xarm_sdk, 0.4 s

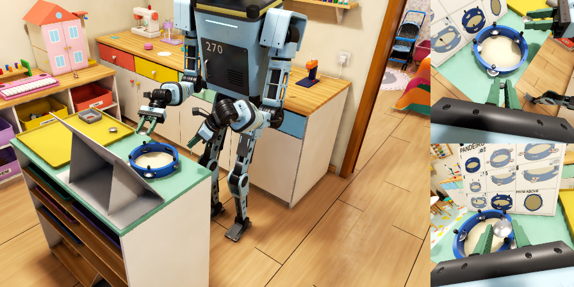R 519 -78 887, 86 35 -37, 38 -93 0, 39. L 469 147 898, 28 -58 -76, -90 -43 -1, 11. Base. Camera 1280 901 1608, -66 -52 -54, -63 78 3
right.set_servo_cartesian([519.3, -77.8, 886.7, -179.3, -68.2, 21.4])
right.set_gripper_position(302)
left.set_servo_cartesian([469.4, 146.8, 898.3, -179.6, -40.2, -65.0])
left.set_gripper_position(87)
base.move(0.0, 0.0, 0.0)

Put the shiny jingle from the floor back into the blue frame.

right.set_servo_cartesian([519.3, -78.1, 891.5, -179.3, -68.1, 21.4])
right.set_gripper_position(272)
left.set_servo_cartesian([469.4, 146.8, 898.2, -179.6, -40.2, -65.0])
left.set_gripper_position(0)
base.move(0.1, -0.2, 0.0)
